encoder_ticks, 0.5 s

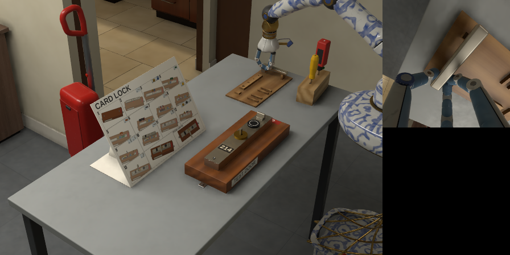R joints 4 54 -6 71 2 54 -103, 637 -84 44, 1 -5 -100, -7 100 -5, 12, tips 0 -23 146, 1 8 145, -9 7 142. Torso joints 583. Base. Camera -384 1779 1151, 51 -65 -56, -79 -61 0
2090,2665,1982,2855,2073,2667,881,12,0,-23,146,1,8,145,-9,7,142,583,0,0,2048

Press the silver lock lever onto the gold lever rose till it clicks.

2081,2671,1976,2853,2063,2663,885,16,0,-26,146,4,9,144,-12,9,143,583,0,0,2048
